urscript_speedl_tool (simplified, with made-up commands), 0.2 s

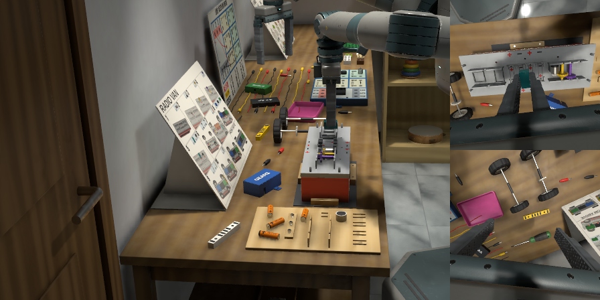R 132 502 2117, 0 100 0, -70 0 -71, 128. L 254 594 1721, 0 100 0, -12 0 -99, 19. Base. Camera 760, -2 36 93, 100 6 0

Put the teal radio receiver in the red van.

right: speedl(in_tool([-0.002, -0.001, 0.001, 0.00, 0.00, 0.00]), a=5)
right: rq_move(0)
left: speedl(in_tool([-0.019, -0.196, 0.067, 0.00, 0.00, 0.14]), a=5)
left: rq_move(255)
set_base([0.000, 0.000, 0.00])
